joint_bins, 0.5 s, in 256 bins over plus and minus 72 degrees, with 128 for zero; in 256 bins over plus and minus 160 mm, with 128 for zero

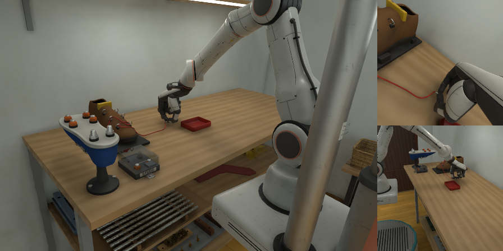R joints 2 19 110 16 17 -31, 689 21 14, 0 0 -100, 99 12 0, 0, tips 24 55 154, 26 76 156, 9 61 98, -14 57 88, -30 56 79. Torso joints 390. Base. Camera -253 597 445, 75 -55 -37, -58 -82 4

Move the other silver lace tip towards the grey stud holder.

127 126 128 125 129 131 0 128 128 128 128 128 128 128 129 124 128 129 125 127 129 126 128 128 128 128
